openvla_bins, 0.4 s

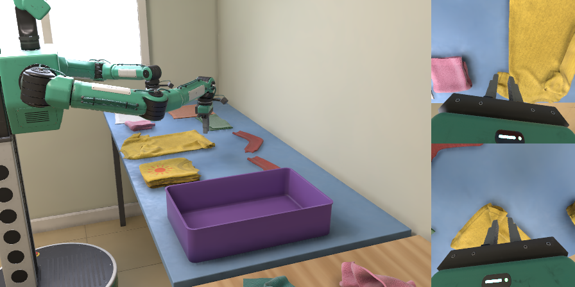R -43 -62 2056, 2 94 34, -19 34 -92, 22. L -305 -140 2235, 0 96 29, 19 28 -94, 22. Base. Camera 740, -2 -94 -34

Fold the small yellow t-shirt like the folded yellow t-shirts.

126 136 131 128 128 128 58 138 124 139 131 122 125 52 128 128 128
